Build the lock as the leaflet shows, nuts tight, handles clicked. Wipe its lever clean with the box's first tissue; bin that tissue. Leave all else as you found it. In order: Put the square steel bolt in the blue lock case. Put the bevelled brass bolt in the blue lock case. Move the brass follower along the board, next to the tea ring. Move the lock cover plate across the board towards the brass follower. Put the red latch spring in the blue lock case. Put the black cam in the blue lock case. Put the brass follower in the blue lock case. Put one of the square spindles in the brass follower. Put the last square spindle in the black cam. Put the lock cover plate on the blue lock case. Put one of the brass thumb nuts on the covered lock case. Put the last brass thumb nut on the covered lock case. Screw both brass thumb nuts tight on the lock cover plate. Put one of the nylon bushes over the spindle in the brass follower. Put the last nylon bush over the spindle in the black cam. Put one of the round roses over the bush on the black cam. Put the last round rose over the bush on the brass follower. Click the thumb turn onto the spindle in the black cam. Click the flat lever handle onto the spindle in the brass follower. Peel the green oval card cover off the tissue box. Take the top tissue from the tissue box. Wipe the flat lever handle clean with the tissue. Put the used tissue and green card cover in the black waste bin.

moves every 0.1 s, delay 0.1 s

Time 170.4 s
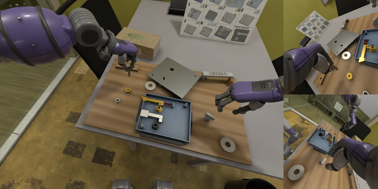C558 R569594293500600500406499535031t515524625i524570625m507570625r490540566e624526224 L486594337499600500417500444000t514463624i517447626m506455563r490457556e403538286 E500558

L524500453500523500500
L525501452499523500500
L525501453499523500500e512501508
L525500453499523500500e515500510
L524500453499522500500e516502510
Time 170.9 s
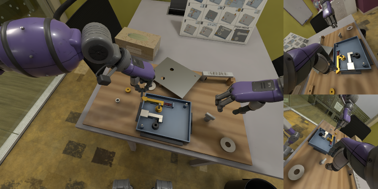C558 R569594293500600500406500535031t515524625i524570625m507570625r490540566e624526224 L500594310500600501401500486000t514463624i517447626m506455563r490457556e405540287 E500558

L522503456499521500500t505483494i502517493r500499500
L520507462500518500500
L514516473500513500500
L507522486499507500500
L502520495
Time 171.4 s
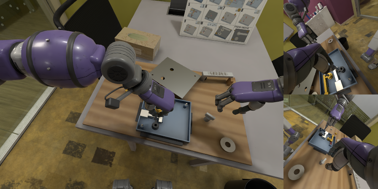C558 R569594293500600500406499535031t515524625i524570625m507570625r490540566e624526224 L511598289500600501402499521000t515463624i516446626m506455563r490457556e414543292 E500558

L500515499
L500508500
L500503501
hold
L500500500
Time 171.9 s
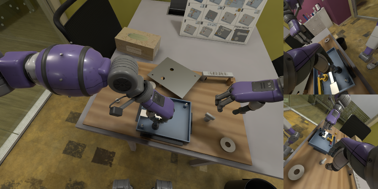C558 R569594293500600500406499535031t515524625i524570625m507570625r490540566e624526224 L512605288500600500403500523000t516463624i516446626m506455563r490457556e416548291 E500558

hold
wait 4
L500500500500499499500
L499500500500497498500
L499500500500495497500
L499499500500494496500
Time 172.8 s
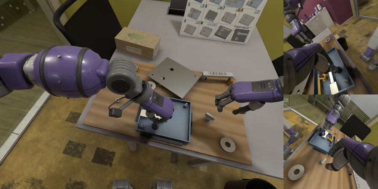C558 R569594293500600500406499535031t515524625i524570625m507570625r490540566e624526224 L512605288502600500402502520000t516463624i516446626m506455563r490457556e415548291 E500558

L499500500500494496500
L499500500500496497500
L500500500500498499500
hold
hold
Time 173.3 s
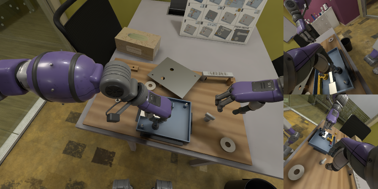C558 R569594293500600500406499535031t515524625i524570625m507570625r490540566e624526224 L512605288506600500401506512000t516463624i516446626m506455563r490457556e411550288 E500558

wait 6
L500501500499499500500
L500502500499498500500e498499500
L500503500e500498501
L500503500500499500500
L500503500
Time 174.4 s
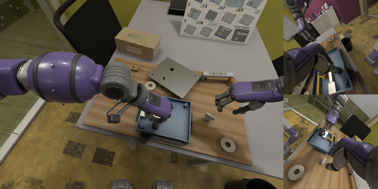C558 R569594293500600500406499535031t515524625i524570625m507570625r490540566e624526224 L512606288506600499401506510000t516463624i516446626m506455563r490457556e411550288 E500558

hold
hold
hold
L500504500500503500500t504473488i505527486r500501501
L500508500500505500500t506461478i509538475
L500509500500506500500i509539474
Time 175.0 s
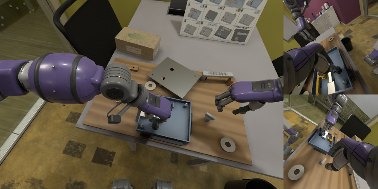C558 R569594293500600500406499535031t515524625i524570625m507570625r490540566e624526224 L511607288506600499401506512000t516463624i517446626m506455563r490457556e412550288 E500558

L500508500500506500500t505469485i506531483
L500505500t502489497i502511496
L500502500500501500500t500501500i500499500
Lt501502500i500499500
Lt501502500i500499500
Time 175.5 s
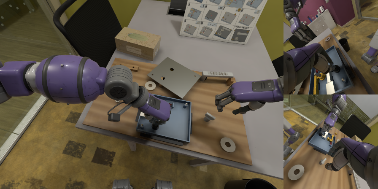C558 R569594293500600500406499535031t515524625i524570625m507570625r490540566e624526224 L512610288506600499402506519000t515464624i516445626m506455563r490458557e413551288 E500558

Lt501502500i500498500
Lt500505500i499493499m500500502r500500501
Lt500506500i499493499m500501505r500501505
Lt500503500m500501504r500501505
Lt500499500m500502505r500501505
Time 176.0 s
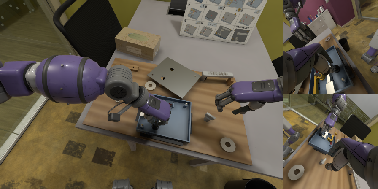C558 R569594293500600500406499535031t515524625i524570625m507570625r490540566e624526224 L512610288506600499402506519007t515469624i516439625m507456565r490458559e413551288 E500558

R500500501500499500500t500497500i500503500m500502500 L500499500t500499500m500502504r500501504
R499501503500496500500t500492500i500507500m500507500 L500494500m500501504r500501504
R497502507500492500500i500507500 L500488502
R495505513499486500500 L501484511500496500500i500501500m500499502
R494507520500479500500 L501482523500491500500t500504500i500496500
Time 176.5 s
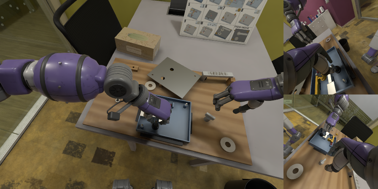C558 R569594295499600500404499529043t515518625i524576625m507576625r490540566e624527227 L512608288506600499402506519007t515469624i516436625m507458572r490460566e413550289 E500558

R492510528500471500500 L501488537500486501500t500510500i500491500
R490512533500464500500e483507566 L502496547500482501500t500514500i500487500m500499501e506494505
R488512536500461500500e474506570 L503500551499481501500t500510500e508496506
R488512538500459500500e465508570 L503500552500481500500m500499501e511498506
R488513537500459500500e458511565 L503500552500480501500e513499507
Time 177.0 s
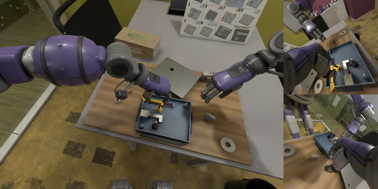C558 R564600310499600499404499472046t515516625i524577625m507577625r490540566e617531257 L512603308505600499400505492027t515482624i516424625m507457574r490460566e414546291 E500558

R488512535500462500500e454511557 L502500552500480501500e515499507
R490512529500469500500e456510544 L502500551501480501500e517499507
R493512523501475500500e462509532 L503499552501480501500e520498508
R497513513501485499500e476507518 L503500551501481501500e523498509
R499512505501494499500 L503500551501481501500e526499509
